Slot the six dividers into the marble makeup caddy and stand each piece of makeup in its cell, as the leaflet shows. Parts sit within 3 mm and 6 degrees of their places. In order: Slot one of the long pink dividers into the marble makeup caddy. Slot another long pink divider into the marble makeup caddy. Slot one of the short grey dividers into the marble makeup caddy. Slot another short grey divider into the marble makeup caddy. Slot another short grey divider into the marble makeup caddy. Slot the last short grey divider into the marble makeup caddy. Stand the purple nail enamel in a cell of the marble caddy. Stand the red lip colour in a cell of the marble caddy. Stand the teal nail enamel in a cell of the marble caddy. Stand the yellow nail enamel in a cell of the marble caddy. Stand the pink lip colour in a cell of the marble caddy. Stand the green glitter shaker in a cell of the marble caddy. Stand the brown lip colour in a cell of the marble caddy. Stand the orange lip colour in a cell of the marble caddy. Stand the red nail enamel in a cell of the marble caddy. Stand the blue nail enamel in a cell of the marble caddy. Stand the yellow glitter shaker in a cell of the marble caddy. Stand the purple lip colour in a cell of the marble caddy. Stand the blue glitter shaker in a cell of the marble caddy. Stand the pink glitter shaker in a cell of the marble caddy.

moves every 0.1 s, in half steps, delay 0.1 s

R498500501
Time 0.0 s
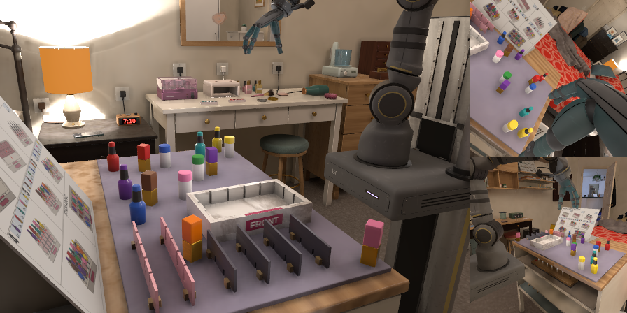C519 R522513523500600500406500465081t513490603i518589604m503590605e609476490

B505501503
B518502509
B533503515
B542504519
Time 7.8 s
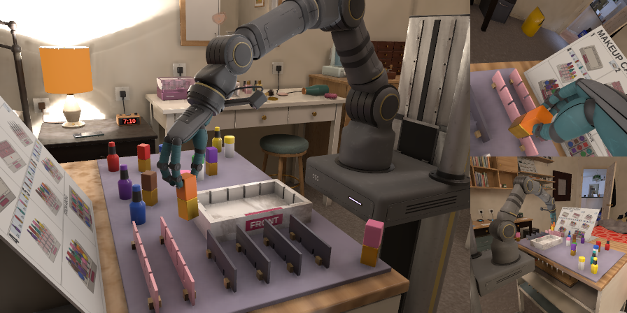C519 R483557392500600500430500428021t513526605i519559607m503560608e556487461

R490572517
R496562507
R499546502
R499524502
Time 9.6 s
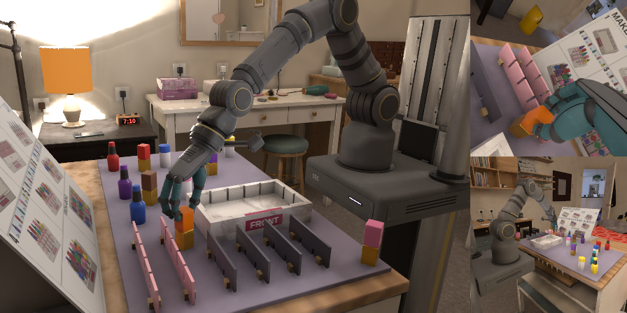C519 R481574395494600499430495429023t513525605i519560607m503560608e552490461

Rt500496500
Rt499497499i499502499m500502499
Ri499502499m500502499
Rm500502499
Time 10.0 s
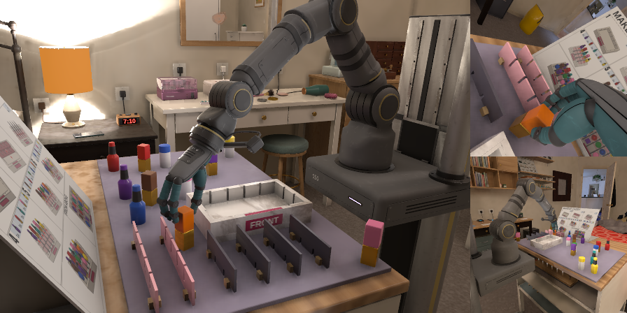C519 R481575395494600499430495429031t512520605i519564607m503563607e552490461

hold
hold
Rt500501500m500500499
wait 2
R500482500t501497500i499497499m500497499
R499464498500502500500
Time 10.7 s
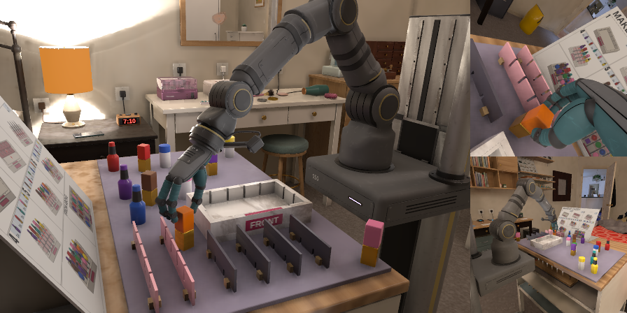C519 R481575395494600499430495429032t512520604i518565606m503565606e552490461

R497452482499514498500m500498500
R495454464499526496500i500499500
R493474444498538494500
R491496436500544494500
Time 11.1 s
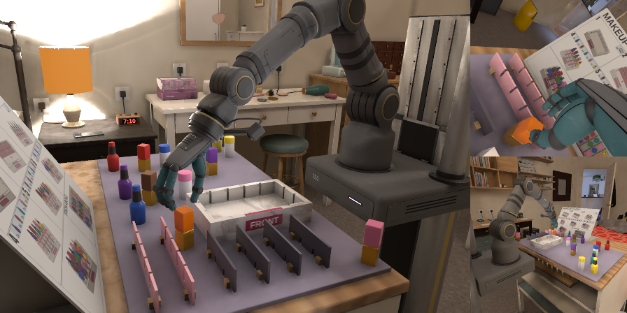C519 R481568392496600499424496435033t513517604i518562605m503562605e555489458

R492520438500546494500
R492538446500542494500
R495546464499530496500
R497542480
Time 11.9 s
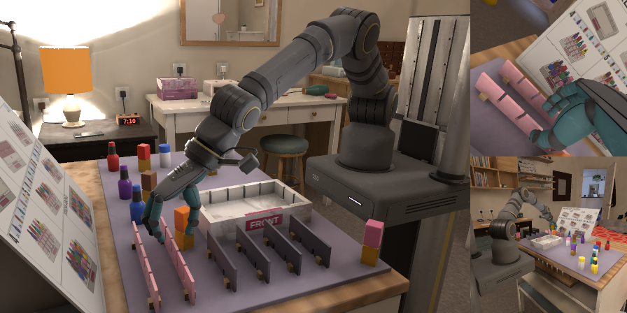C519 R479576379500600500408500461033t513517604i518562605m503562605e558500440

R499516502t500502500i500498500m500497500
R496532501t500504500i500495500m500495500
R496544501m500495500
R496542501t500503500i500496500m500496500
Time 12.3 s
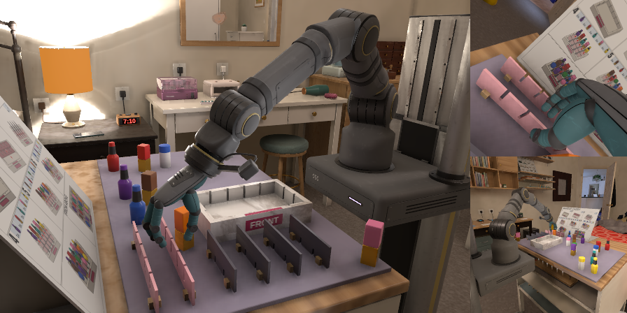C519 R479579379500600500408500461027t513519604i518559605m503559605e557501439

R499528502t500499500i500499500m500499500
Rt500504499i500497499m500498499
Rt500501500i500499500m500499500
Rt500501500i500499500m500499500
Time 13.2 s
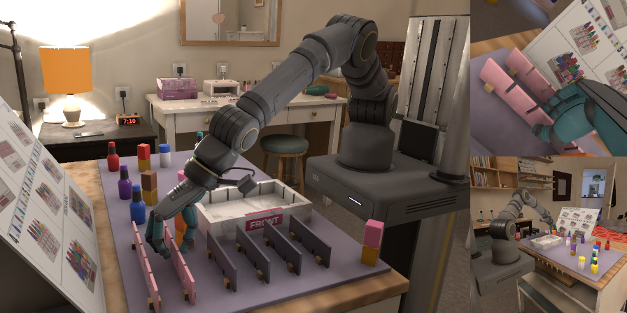C519 R479584379500600500408500461014t513526604i518552605m503552605e556503438

Rt501506500i500497500m500495499
Rt501506500i500497500m500495499
Rt501506499i500496499m500495498
Rt501506499i499496499m500495498
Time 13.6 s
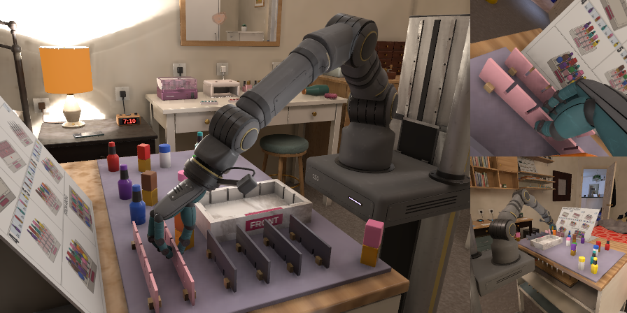C519 R479584379500600500408500461004t513531604i518549605m503547604e556503438

Rt501510497i499496499m501494497
Rt501512496
Rt501512496i500497500m501494497
Rt501513496
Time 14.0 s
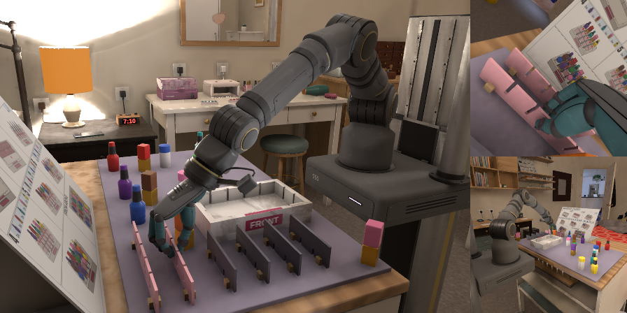C519 R479584379500600500408500461000t513533604i517546604m504545604e556503438

Rt500513495i500495499
Ri500493497
R500498500
R500486500
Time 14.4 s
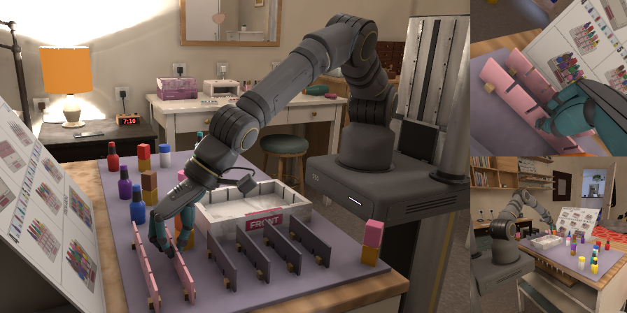C519 R479584380500600500408500461000t513534605i518546605m504546604e556503438

R501470502t499505498i498494498
R499448502500496500500t499507497i498493497
R500434506500490500500t499509496
R502428508500478500500t500513495i500493497
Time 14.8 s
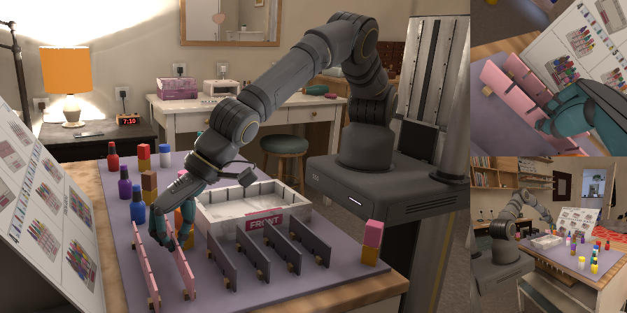C519 R479580379500600500408500460000t513532605i517544604m504544603e557501439

R506428513502466499500t500514494m500495497
R508434516501458498500
R510438522501454498500
R515446527499452498500
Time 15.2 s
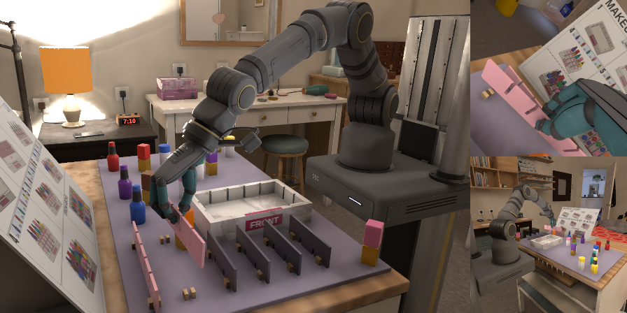C519 R480568381500600501416500445000t513532604i518544604m504544603e555495447

R519450534499452498500
R523458539499454498500
R524466545501454498500
R528478551501454498500
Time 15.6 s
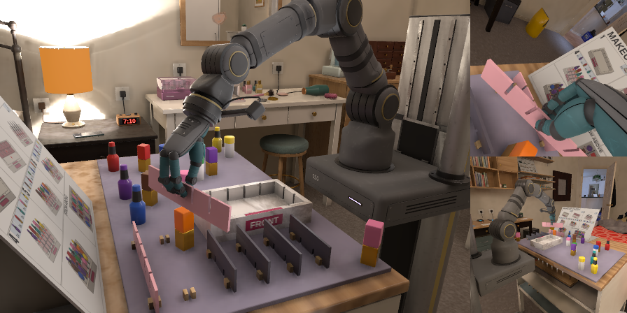C519 R483559386501600501435501424000t513532604i518544604m504544603e553490458

R528486552501452498500
R529494554501454498500
R529500554501454498500
R531506554501454496500
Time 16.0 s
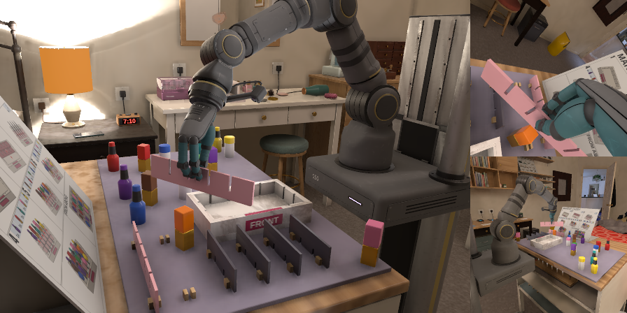C519 R488556395500600502458502409000t513532604i518544604m504544603e553487468

R531510554501452496500
R530512552501452498500
R530514552501454498500
R531516554501454498500
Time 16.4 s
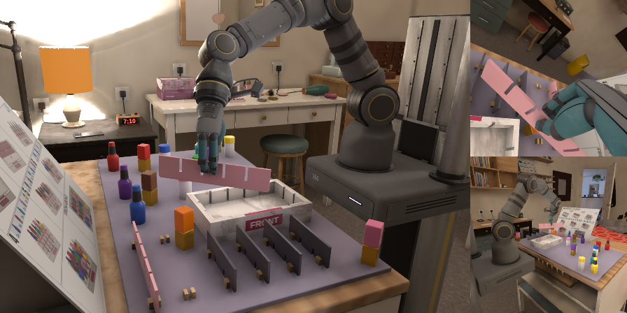C519 R493558404501600503485503401000t513532604i518544604m504544603e553486475

R531516554501454498500
R528516552501454498500
R528514552501454498500
R528514552501454498500
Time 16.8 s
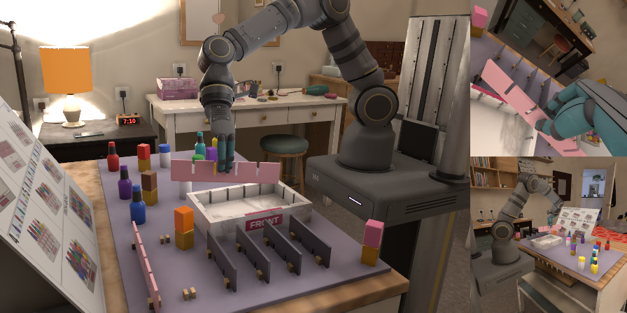C519 R499560413500600504512504401000t513532604i518544604m504544603e552486479

R531516554501454498500
R533522555501458498500
R534528557501464498500
R527532549501476498500e499502521
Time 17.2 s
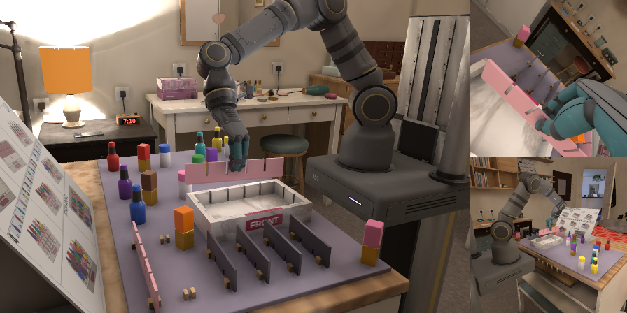C519 R504563422500600504538504408000t513532604i518544604m504544603e552486482

R517530533
R508522516
hold
hold
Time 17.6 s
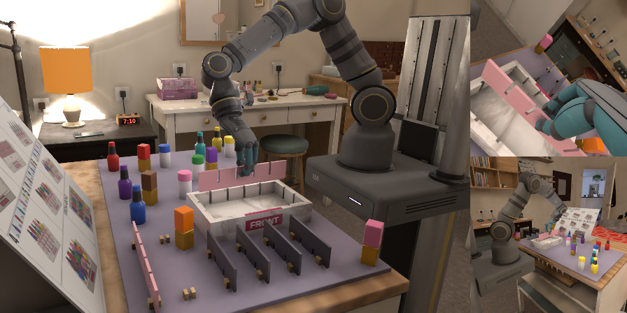C519 R508569429500600505548504412000t513532604i518544604m504544603e552486485

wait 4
R499500498
hold
hold
hold
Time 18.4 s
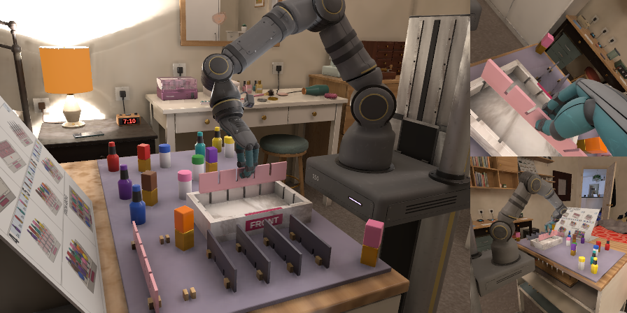C519 R508569429501600505548504412000t513532604i518544604m504544603e551487485

R498504501499502502500
R498508499499504504500
R497512497497506505500
R499512496
R499512496499504502500
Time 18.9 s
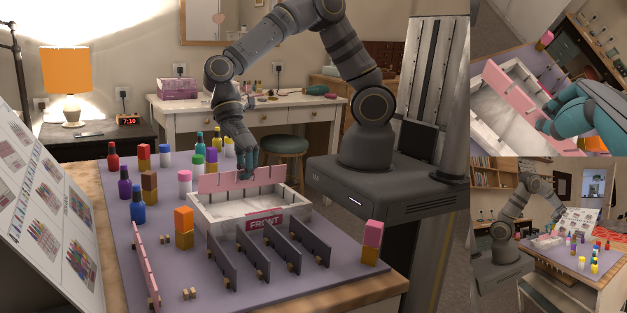C519 R508570428499600504546504411000t513532604i518544604m504544603e552486485

R499514498
R501512498
R501508498
R499504502
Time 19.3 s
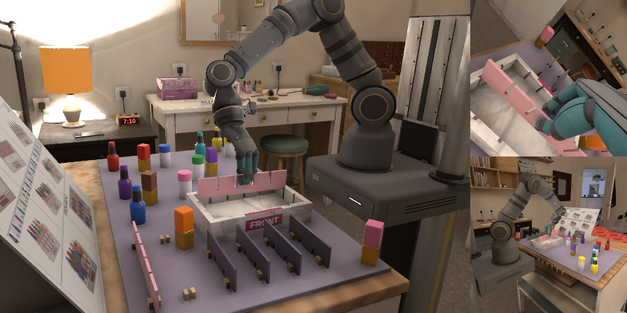C519 R508573428498600504545504411000t513532604i518544604m504544603e551487486

R498504507499500502500
R498504507
R501504502
R501504498501500498500
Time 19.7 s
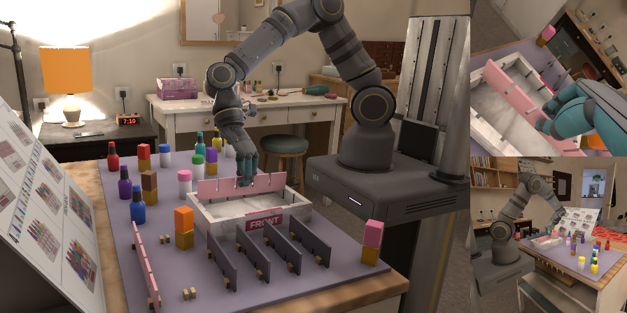C519 R507574428497600503545504411000t513532604i518544604m504544603e551487486

R501506498503500495500
R501504498503500495500
R501504498
R498502501501500498500
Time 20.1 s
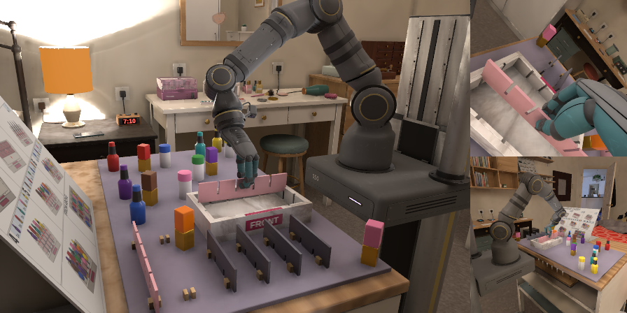C519 R508575428499600504545505411000t513532604i518544604m504544603e550487486

R495504505501500496500
R495502503
R496504499
R497504497501500498500
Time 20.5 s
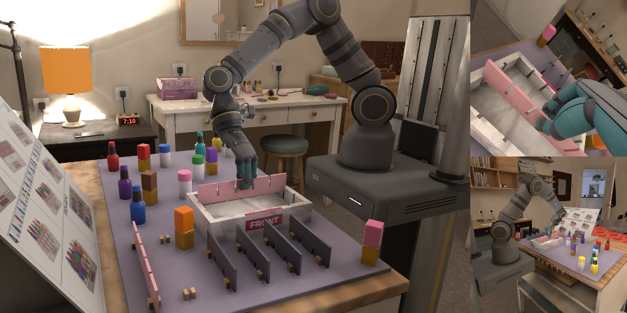C519 R508575428501600505545504411000t513532604i518544604m504544603e549488485

R499504498
hold
R498502501
hold
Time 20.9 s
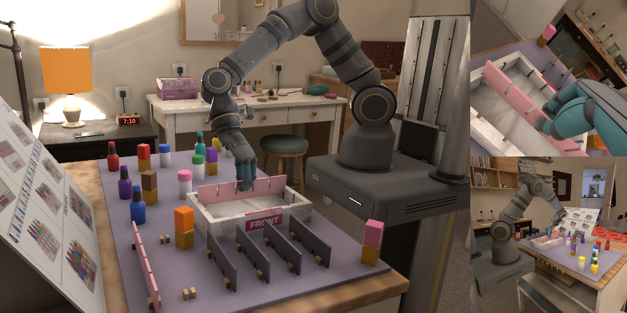C519 R508576428502600506545504411000t513532604i518544604m504544603e548489485

hold
hold
R498500501501500498500
R498502499502500493500
R498510499
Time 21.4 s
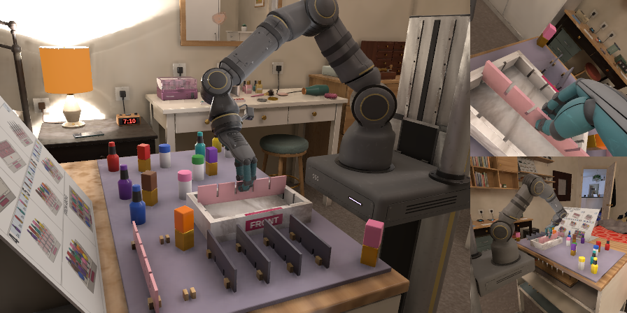C519 R507576428502600506545504411000t513532604i518544604m504544603e548489485

R498520499
R498524501
R498526501
hold
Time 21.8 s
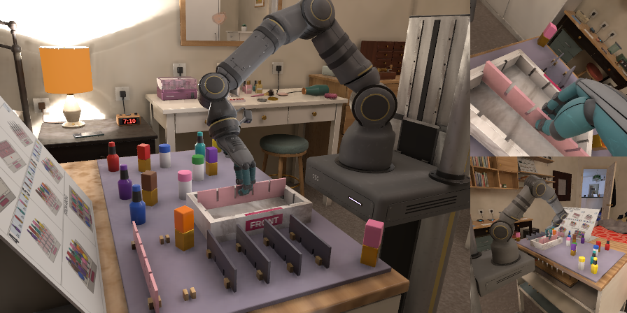C519 R507579428505600507545504411000t513532604i518544604m504544603e545491485

R500508500
hold
hold
Rt500507498i500497499m500497499
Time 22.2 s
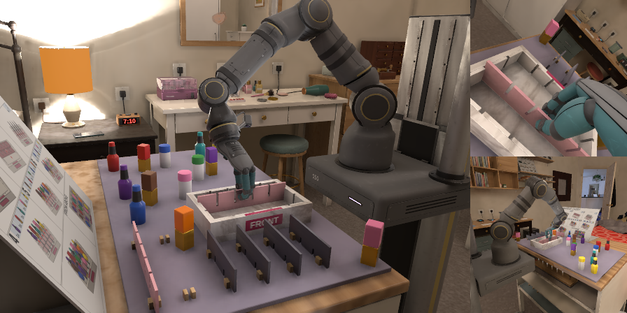C519 R507581428505600507545504411000t513532604i518544604m504544603e544492485

R500500500t500501500i500500501m500499500
R498490501t500499500i500501500m500501500
R498476501t500499500i500502500m500502500
R498454499500504500500t500498499i500502499m500503499
R495438495500510500500t500498500i500503500m500503500
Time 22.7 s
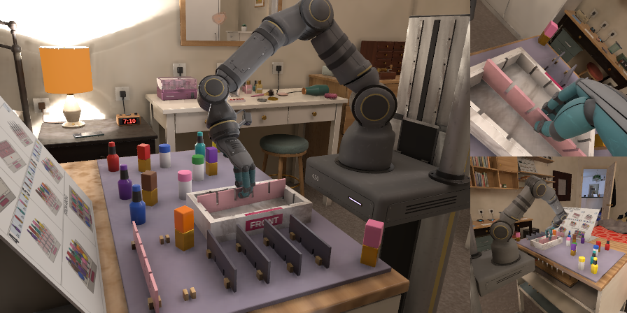C519 R507579428505600507545504411004t513530604i518546605m505546603e545491485

R490430486500522500500t500494500i500507500m500507501
R484432479501534502500i500508501m499507502
R477440469501542502500m499506502
R471452462501544502500t500498500
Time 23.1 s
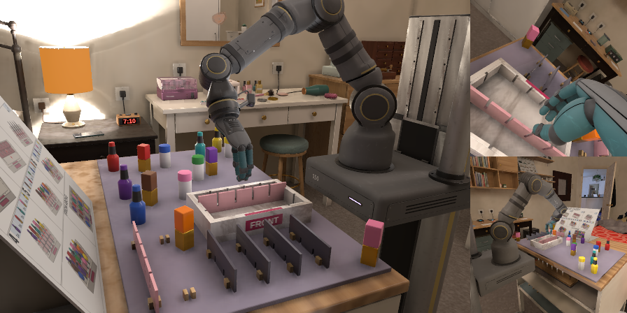C519 R505567425505600506532504405016t513525604i518553605m504553604e551487484

R466464457499544502500m500502501
R463474454499546502500i500501500
R462482450499546504500
R461488446499546504500
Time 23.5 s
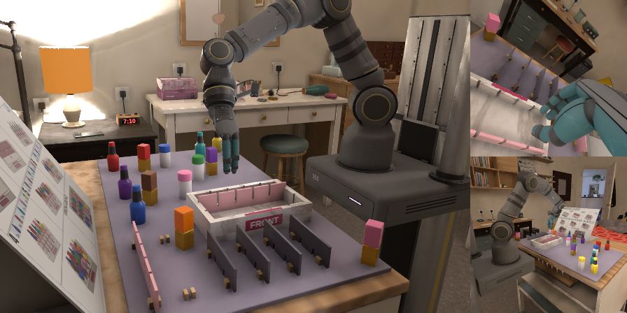C519 R500561418505600505505505400019t513524604i518555605m504555605e554485481

R459496447499546504500
R461500446499546502500
R460504449499546502500
R461508448499546502500
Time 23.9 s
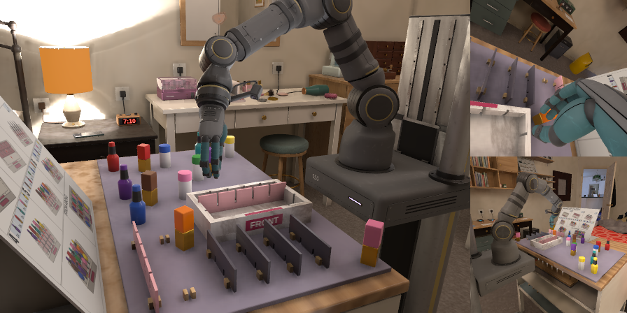C519 R493560408505600503478505403019t513523604i518555605m504555605e553486477

R460512449499546504500
R461512448499546504500
R461514448501546504500
R461514448501546504500
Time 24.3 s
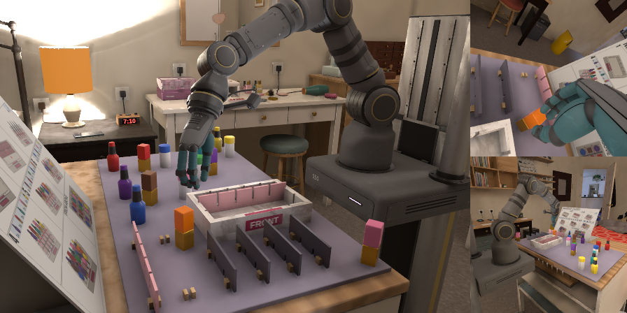C519 R486562399504600502452504412019t513523604i518555605m504555605e552487470

R460514449499546504500
R460514449499546504500
R460512449499546504500
R461514448501546504500
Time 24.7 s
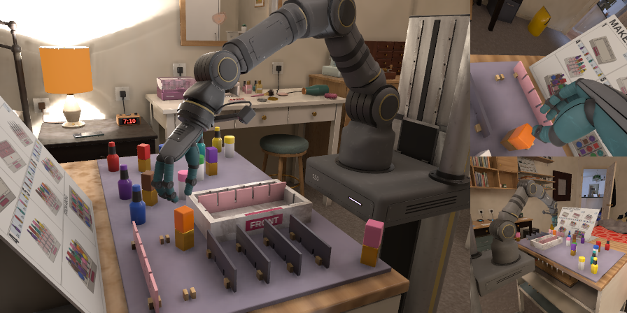C519 R479564390503600501430503429019t513523604i518555605m504555605e551491460

R461516448501546504500
R462522450501544504500
R461532448500540506500
R462542452499534504500
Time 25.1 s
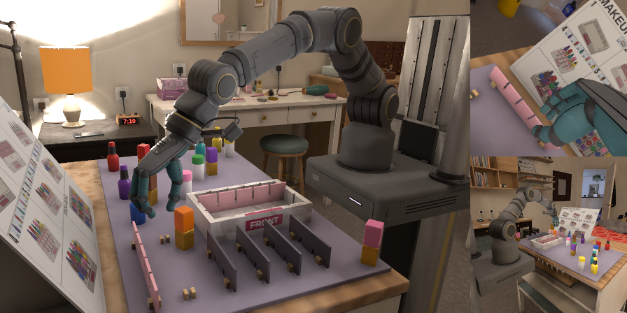C519 R473567381502600500414502450019t513523604i518555605m504555605e551499447

R472546464501522504500
R482542480
R492528494
hold
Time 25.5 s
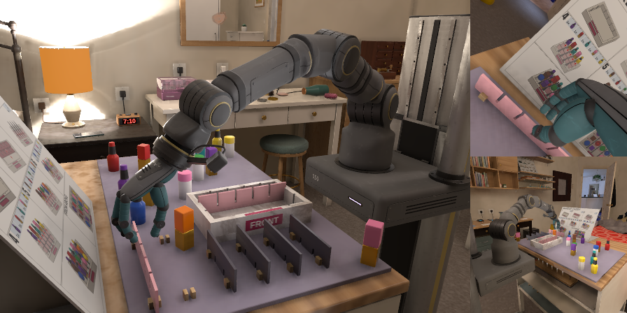C519 R468575375500600500408501461019t513523604i518555605m504555605e549510438

hold
hold
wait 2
R498516501
R498532501
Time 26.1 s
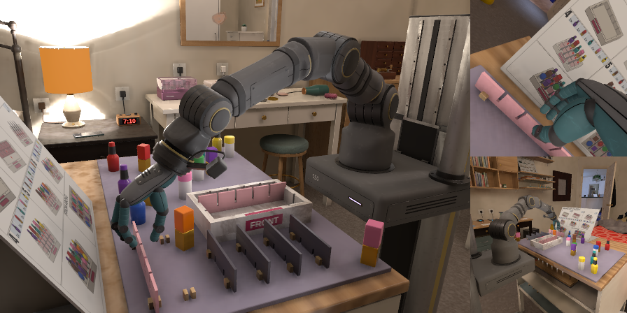C519 R468576375500600500408500461019t513523604i518555605m504555605e549511438

R498544501
R498540501
R498528501
hold
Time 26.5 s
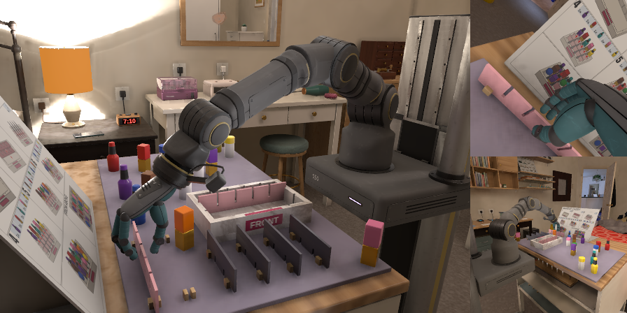C519 R468582375500600500408500461019t513523604i518555605m504555605e548514437

hold
hold
Rt500505500i500497500m500496500
Ri501497500
